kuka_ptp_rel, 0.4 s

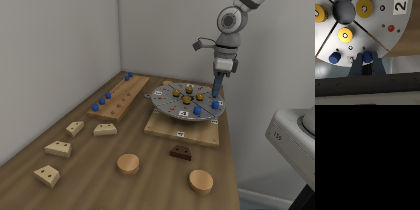R joints 40 11 140 0 29 -22, 310 -211 119, 0 0 -100, -32 -95 0, 20. Torso joints 554. Base. Camera 575 338 388, -10 -86 -51, -99 9 6

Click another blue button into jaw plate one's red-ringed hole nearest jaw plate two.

PTP_REL {A1 -0.06, A2 0.87, A3 0.23, A4 0.00, A5 -1.11, A6 0.06}
GRIP(0.3)
